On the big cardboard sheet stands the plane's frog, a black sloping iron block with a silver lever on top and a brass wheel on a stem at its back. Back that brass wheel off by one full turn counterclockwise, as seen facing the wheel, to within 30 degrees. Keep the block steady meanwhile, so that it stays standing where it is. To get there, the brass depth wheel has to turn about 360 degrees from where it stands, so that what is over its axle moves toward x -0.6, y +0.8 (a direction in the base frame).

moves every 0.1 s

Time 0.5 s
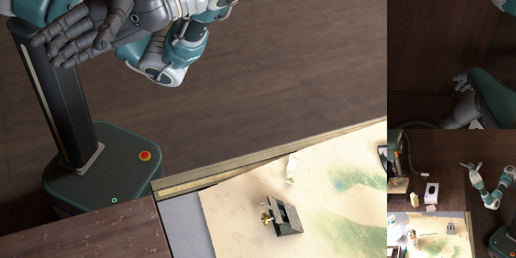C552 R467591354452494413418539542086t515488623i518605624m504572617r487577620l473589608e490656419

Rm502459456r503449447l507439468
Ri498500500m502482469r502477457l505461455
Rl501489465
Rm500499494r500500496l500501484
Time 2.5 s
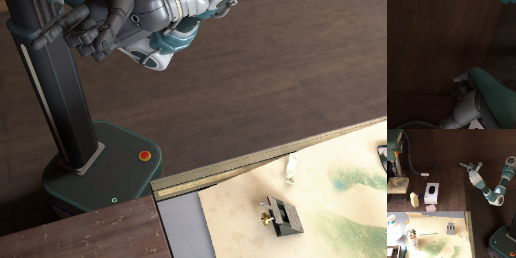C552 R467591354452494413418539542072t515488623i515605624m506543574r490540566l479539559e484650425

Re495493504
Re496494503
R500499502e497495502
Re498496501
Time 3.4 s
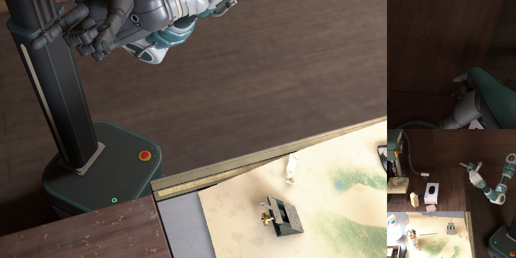C552 R467591354452494413418539542072t515488623i515605624m506543574r490540566l479539559e482647427

R506510502490492504500t500508501i500492501e476527493
R513523498485485507500t500511501i500488501e457543487
R520533493482478509500t500512500i500489500e442550482
R523539491481474510500t500512500i500493499e436547489
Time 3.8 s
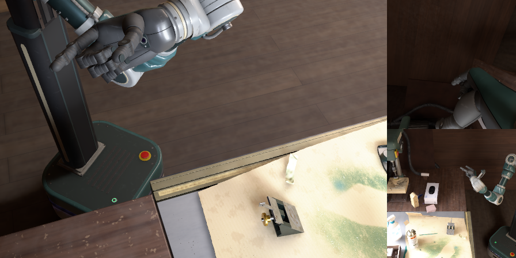C552 R473599352472473408409537517054t515499624i516592626m506543574r490540566l479539559e465663422

R523539492482473509500t500512500i500492499e437538495
R522538494484472508500t500514500i500488500e433529485
R522537494485471508500t500513500i500488500e430520476
R521537492486470509500t500511500i500488500e433512478
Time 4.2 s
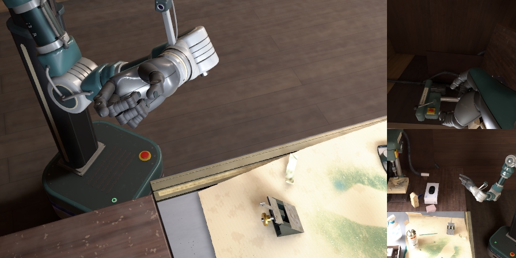C552 R484615349513450414408525471032t515515624i516580625m506543574r490540566l479539559e437676416

R521536493488470509500t500502500i500496500e438506483
R520534494490469509500t500498500e442500482
R520533495492469509500t500502500i500498500e445494478
R520532495494469510500i500495499
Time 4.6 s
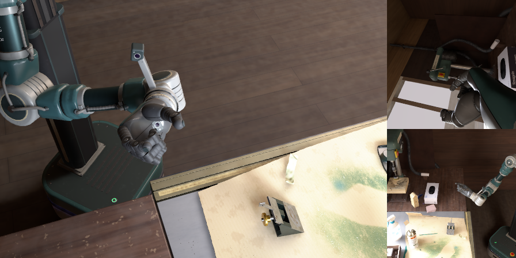C552 R495630346553442438428507431027t515518624i516575625m506543574r490540566l479539559e412677408

R520531494495468511500t500501500i500499500
R519530495497468512500t500502500i500498500
R519529495499469513500t500508499i500494500m500500499r500500498l500500499
R519527496501469514500t500502500i500499500m500500501r501500500l500500501
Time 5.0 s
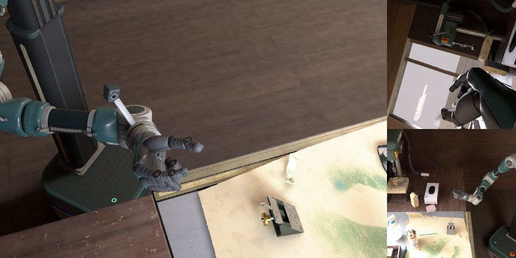C552 R503643345580450467460496408022t515521624i516573625m506543574r490540566l479539559e395668396

R519526496503470516500i499501500m500500501r500500501l500500501
R519525497504471518500r500500501l500500501e482462463
R519525498506473519500t500498500e489460464
R517524498507475521500e495462468
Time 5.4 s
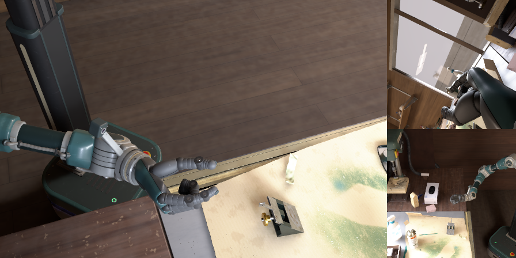C552 R512657345596474508508499400020t515522624i515572625m506543575r490540566l479539560e388654381

R516523499508477523500e500463471
R514523499510479525500e504463472
R512521498510482525500e508468476
R508517499508488522500e510469478
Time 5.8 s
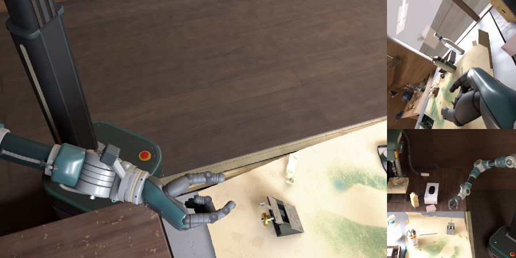C552 R518669345593503536534521408021t515521624i515572625m506543575r490540566l479539560e389640371

R505511500506492517500e512464478
R503508502505494514500
R503509501504495514500
R503510503504496513500e519467485
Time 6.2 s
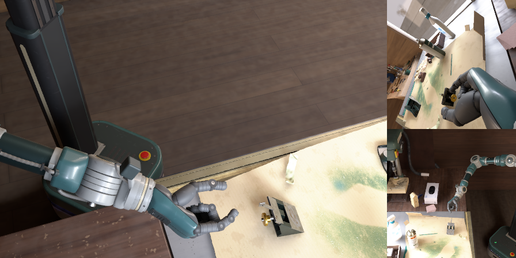C552 R520675345587519546537536414021t515521624i515572625m506543575r490540566l479539560e395626362

R502508503504498511500e518467487
R501507503504499510500e518471490
R500507503503499510500e518476492
R500506503503499510500e519478494
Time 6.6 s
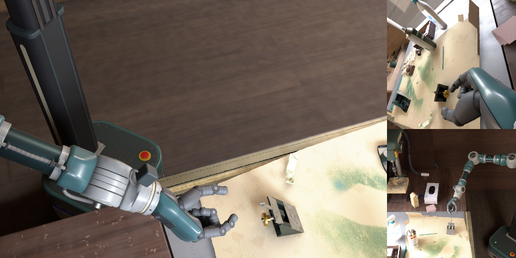C552 R520679345582529549533546417021t515521624i515572625m506543575r490540566l479539560e403613358

R501506504503498510500e519479495
R501506505503498510500e519482496
R501508504504498513500e523479497
R501510503505499517500e529475498
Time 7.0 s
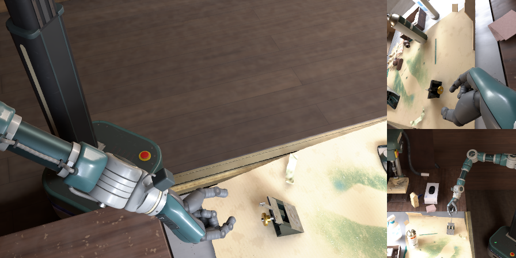C552 R520683345576539552527555421021t515521624i515572625m506543575r490540566l479539560e411604356

R501509502504500516500e526479499
R499506501502501513500e517489500
R498502501501501508500
R498500501
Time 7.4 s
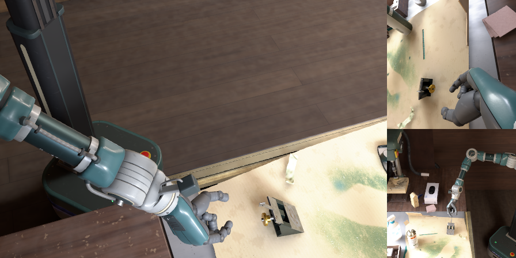C552 R520686345568550554515562423021t515521624i515572625m506543575r490540566l479539560e419597356

hold
hold
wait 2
R500498503
R499497505
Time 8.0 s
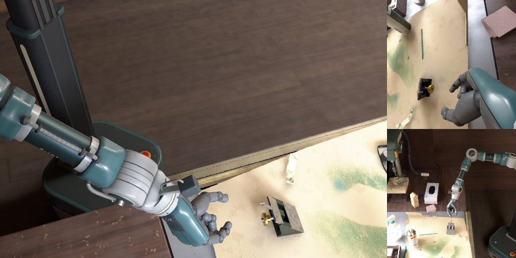C552 R520686345568550554515562423021t515521624i515572625m506543575r490540566l479539560e419597356

hold
hold
hold
R504503502497500500500
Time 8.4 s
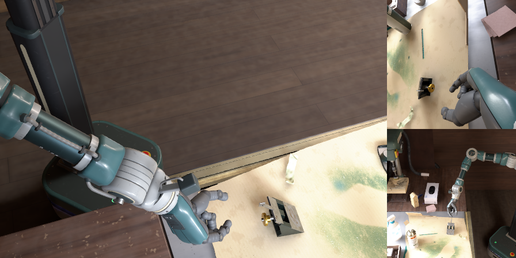C552 R520686345568550554515562423021t515521624i515572625m506543575r490540566l479539560e419596356

R509506502495500500500
R511506503495500499500
R509505503495501499500e518496503
R507505504496500499500e510503501
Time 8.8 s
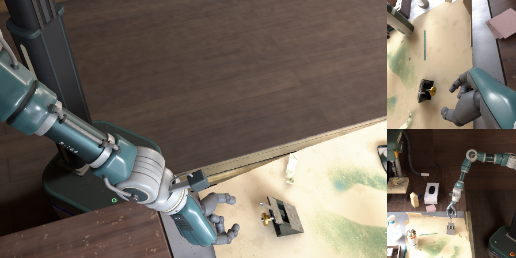C552 R524689346568553550516556419021t515521624i515572625m506543575r490540566l479539560e427594357

R507504505497499500500
R507505502495500500500
R514506502492501499500e488535498
R519508503490502498500e476553497
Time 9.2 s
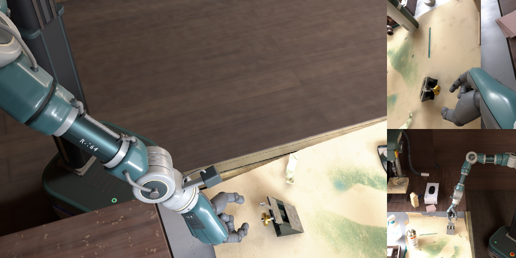C552 R529694348566556550518553417021t515521624i515572625m506543575r490540566l479539560e433596358

R518507495486504497500e480553499
R522500493486503495500e496537504
R519505501490501497500e506528505
R516503504493501499500t500504500i500497500e506518505
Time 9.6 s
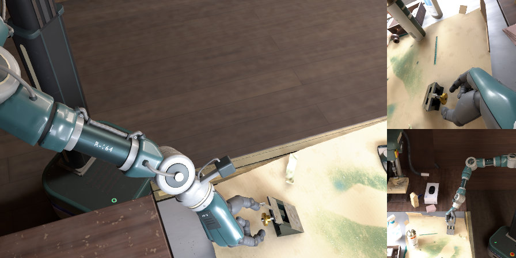C552 R537695346571560538517538409021t515522624i515572625m506543575r490540566l479539560e429613359

R510502503495501499500t500505500i500496500e506512503
R505500502497500499500t500505500i500496500e504507502
R502500502t500504500i500496500e503503501
Rt500501500i500496500
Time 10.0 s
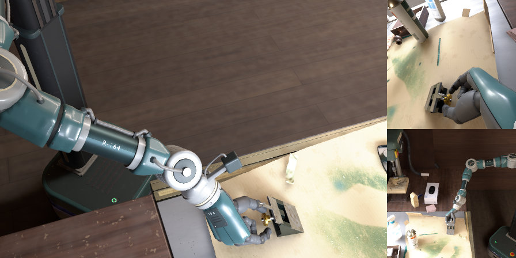C552 R540696346571560536517534408014t515526624i515567625m506543574r490540566l479539560e430616360

R500500502t500499500i500495500
Rt500503499i500498499m500500499l500500499
Rt501508498i501495498m500500498r500500498l500501498
Rt501515497i501489497m500500497r500500497l501500497
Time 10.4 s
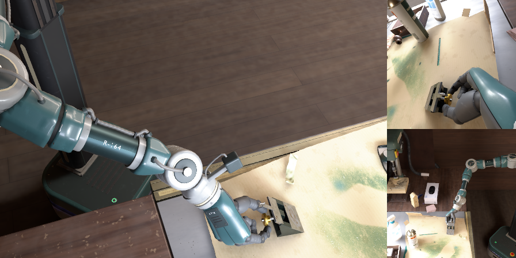C552 R540696346571561536517534408011t515528624i516564624m506543573r490540565l478539559e430616360

R499500501t501515497i501488497m500500497r500500497l501501497
Rm500500497r500500497
Ri502488496m500500497r500500497l501500498
R499500501t501514496m500500497r500500497l500500498
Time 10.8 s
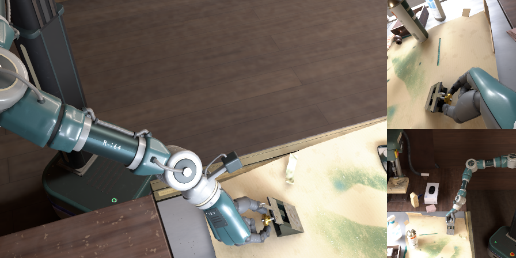C552 R540696346571560536518534408010t515528624i515563625m506544569r490540561l479540555e430616360

Rm500500497r500500497l500500498
hold
Ri502489497m500500497r500501497l500501498
R499500501496500500500
R499499502491500499500m500500497l500501498
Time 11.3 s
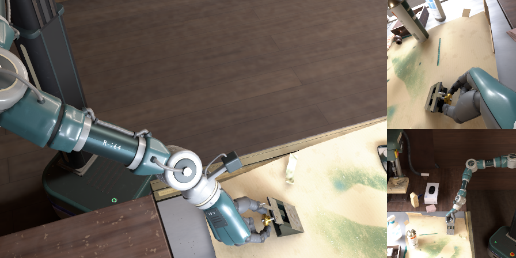C552 R540696346571561535518532407010t515528624i516563625m506544566r490541558l479541553e430617360

R499499503484500497500
R499499504478500495500m500501498r499501499l500501499e485534508
R499499504474500494500e486539511
R499499504473501494500e489539514
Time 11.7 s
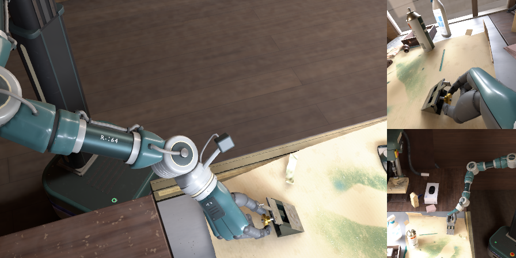C552 R539696347574564520519509402010t515529624i516563625m506544563r490541557l478542551e424628362

R500498504472501494500r500502499e492538516
R499499504472501494500e493538518
R499499504472500494500e496536520
R499499503473500494500
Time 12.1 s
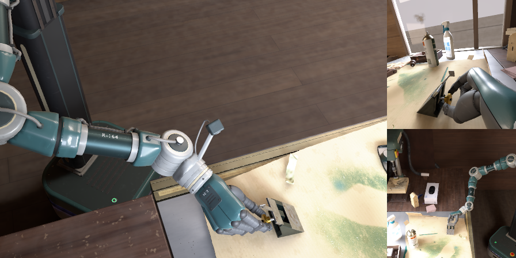C552 R539696347579560492518465408010t515529624i516564625m506545563r490543556l478542551e421643369

R499499503477500495500
R500499504483500496500t502512497i501489497
R500499503490500497500t501505499i500495499
Rt501500500i501500500
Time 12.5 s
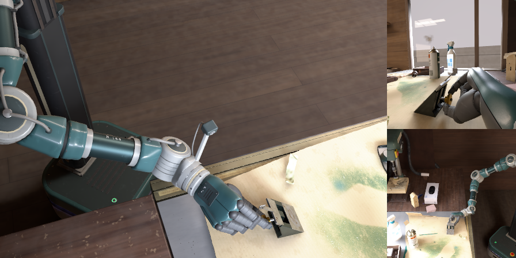C552 R539696347582553478516443420010t514529624i516564625m506545563r490543556l478542551e423649373

Rt500499500i500501500
Rt500499500i500502500
R500499501505500501500t501498500i500502500
R500498500513500503500t500496500i500504500
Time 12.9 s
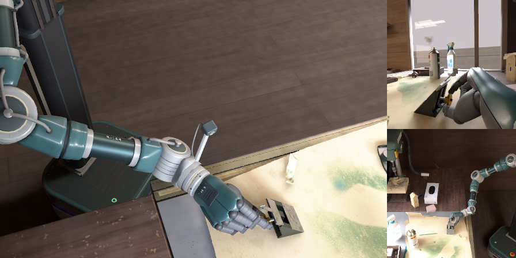C552 R539696347582553479515443419014t514526624i516566625m506545563r490543556l478542551e423649373

R500498498523500505500t501496500i500504500m500499505r500498503l501498502
R500498498532500506500m500498507r500499503l500499502e495478484
R500498498536500507500m500499508r500498506l501498505
R500498498535499507500i499501500m500500506r500499504l500500504
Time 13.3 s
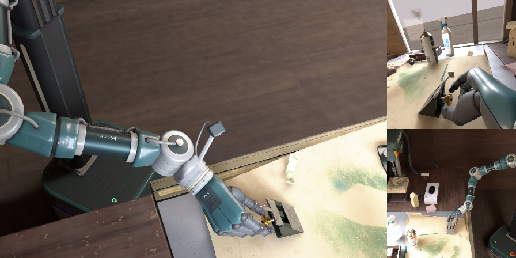C552 R539696346578563503518482403019t515523624i516570625m506543570r490542559l478540554e421641367

R500499499533499507500m500501504r500500502l500499502e506468485
R499500499529499506500m500500502r500500502l500500502
R499500499525500505500m500500502r500500502e512469489
R499501499522500505500t500505500i500495500r500499504l501499503
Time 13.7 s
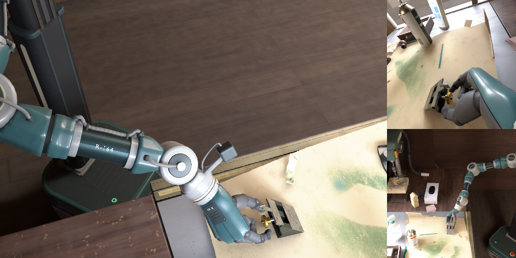C552 R539696347572562531519525405019t515523624i515571625m506543574r490541563l478540557e424629362

R499499499518500504500
R499499501513500503500t500505500i500495500
R499499502t500504500i500496500
Rt500503499i500495499m500501499
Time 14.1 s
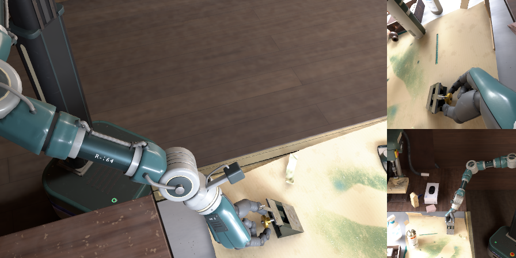C552 R539696346570558542517543412012t515528624i515567626m506543574r490540566l479539559e427622361

Rt501508498i502491498m500500497r500500498l500501498
Rt501511497i502488496r500500497l501500497
Rm500500497l501500497
Rt501512497i502487496m500500497r500500497l501501497
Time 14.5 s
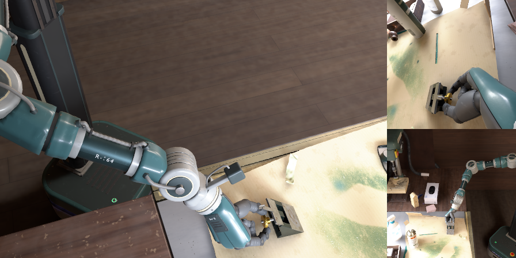C552 R539696346570558542517543412010t515529624i516564625m507543571r490540563l479539557e427622361

R499498503m500500497r500500497l501500497
Rm500500497l500500498
Rt501513497m500500497r500500497l500500498
Rt501513496m500500497l500501498
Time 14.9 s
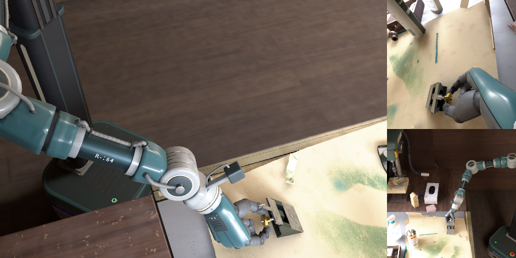C552 R539696346570558542517544412009t515530624i516565625m507543567r490540559l479539554e427622361

Ri501487496m500500497r500501497
hold
R499498503496500499500t502513496m500501498l500501499
R499498503491500498500
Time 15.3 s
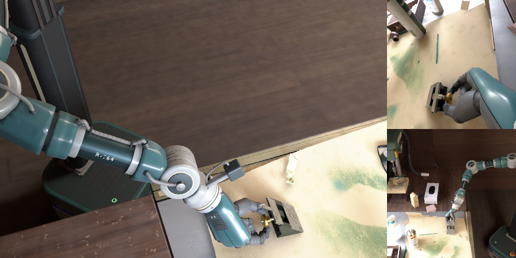C552 R539696346570559540517540410010t515530624i515565625m507544564r490541557l479541552e427623361

R499499504485500496500m500501498r499501499e490520505
R499499504480500495500e488528508
R499499504477500494500r500501499l500501499e489529510
R500498503476500494500e491528512
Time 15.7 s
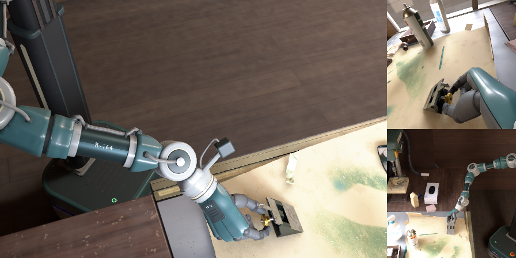C552 R539696347574563522520512403010t515530624i515564625m507545562r490542556l478542551e422632363

R500498503475500494500
R499498504475501494500r499501499
R499499504475501493500
R500499504475500493500
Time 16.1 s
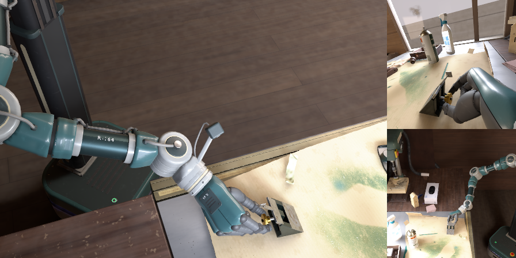C552 R539696347580561500519475405010t515530624i515564625m507545562r490543556l478542551e419643369

R499499503475500494500e500526517
R499499503476500494500
R499500504480500495500
R500499503485500496500t502511497i502489497
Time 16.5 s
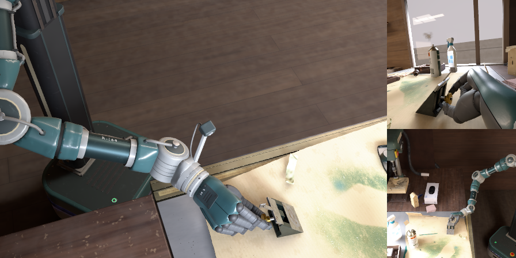C552 R539696347584552483516446417010t515530624i515564625m507545562r489543556l478542551e419652375

R500499502491500497500t501505499i501495499
Rt500499500i500501500
Rt500499500
Rt500499500i500502500
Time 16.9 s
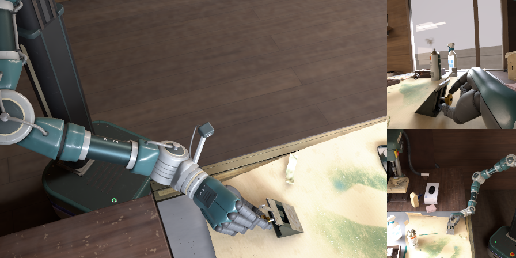C552 R539696347585549480515442420013t514527624i515566625m507545562r489543556l478542551e420653376

R500498501505500502500t501499500i500503500
R500498500512500504500t501497500i500504500
R500498498521500506500
R499498498529499507500i500501500e496477483
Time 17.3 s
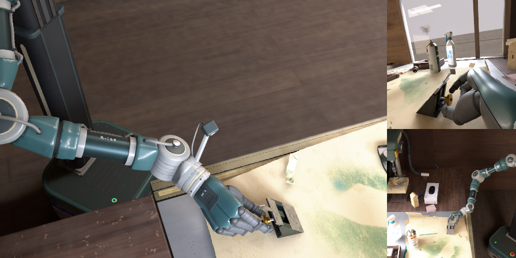C552 R539696347581558492518462409018t515524624i515570625m507545562r489543556l478542551e419651374

R500497498532498508500t500498500i500501500m500499505r500499504l500498504
R500497498532497509500i500501500m500499506r500499503l500499503
R500499499530498508500m500500506r500498507l501498506e507462479
R499499498527499507500i500501500m500500506r500499504l501500503
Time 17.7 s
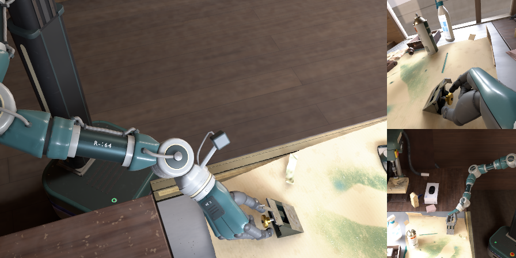C552 R540696347574563521522507403019t515523624i515570625m507544569r490541561l478540556e420637366

R498500497525499507500m500500506l500500503
R499499498522498506500m500499504r500500502l500500502
R499499500520499505500m499500502
R499500500518500505500i500501500r500500503l501499502
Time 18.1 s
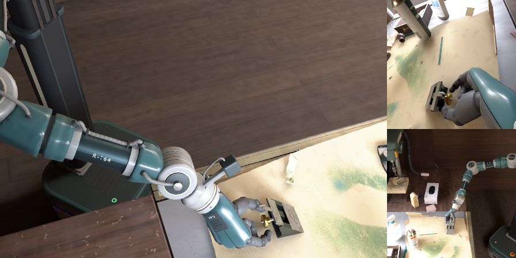C552 R539696346569559542522538410019t515523624i515571625m506543574r490540564l478540558e425625361

R499500500516500504500t500505500i500496500
R500499501514500503500
R500499502510500502500
R500499503505499501500t500504500i500496500
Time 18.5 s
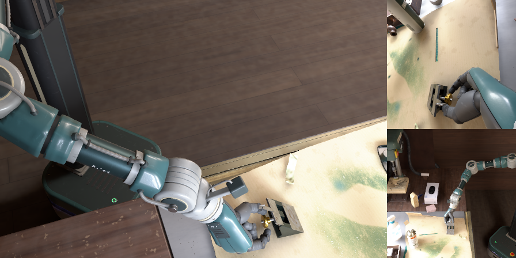C552 R539696345567554551520553418013t515527624i515568625m506543574r490540566l479539559e428622361

R499500503i500496500
Rt499500500i500496500
Rt500503499i500497499
R499499503497501500500t501509498i501492498m500500498r500500498l500500498
